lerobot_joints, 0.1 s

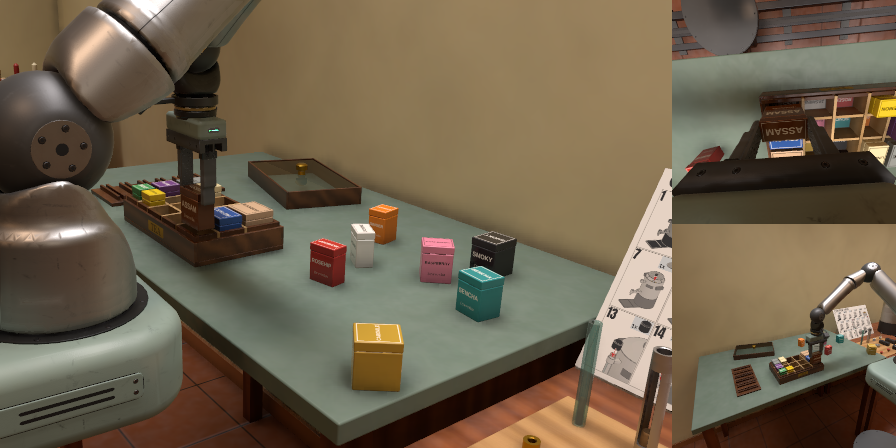R joints 0 48 64 115 -55 55 -89, 341 343 110, 0 0 -100, -5 100 0, 59. Torso joints 531. Base. Camera -112 -650 411, 56 77 -31, 81 -58 4
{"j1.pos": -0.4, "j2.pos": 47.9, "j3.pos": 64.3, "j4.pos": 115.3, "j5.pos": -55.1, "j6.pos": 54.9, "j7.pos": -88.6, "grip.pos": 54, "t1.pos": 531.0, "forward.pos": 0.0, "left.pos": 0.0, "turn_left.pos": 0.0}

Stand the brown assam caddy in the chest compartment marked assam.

{"j1.pos": -1.5, "j2.pos": 49.8, "j3.pos": 62.5, "j4.pos": 115.9, "j5.pos": -58.0, "j6.pos": 53.5, "j7.pos": -86.6, "grip.pos": 45, "t1.pos": 531.4, "forward.pos": 0.0, "left.pos": 0.2, "turn_left.pos": 0.0}
